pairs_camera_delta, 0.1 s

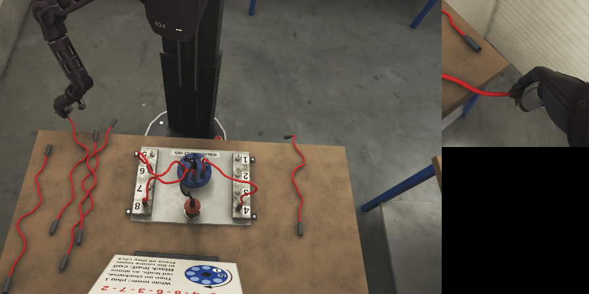R -643 -131 1374, -14 53 84, -98 7 -21, 0, tips -1 38 99, 17 47 106, 5 47 106, -8 34 56, -18 33 50. Base. Camera 2069, 8 -44 -90

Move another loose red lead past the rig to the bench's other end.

position x=-3 y=+6 z=+38 rotation rx=+0.4 ry=+0.0 rz=-0.1 thumb thumb_x=+7 thumb_y=+15 thumb_z=-6 index index_x=+0 index_y=-5 index_z=-2 middle middle_x=-1 middle_y=-7 middle_z=-3 ring ring_x=+0 ring_y=-1 ring_z=+0 little little_x=+1 little_y=+0 little_z=+0 | base forward=+0 left=+0 turn_left=+0.0
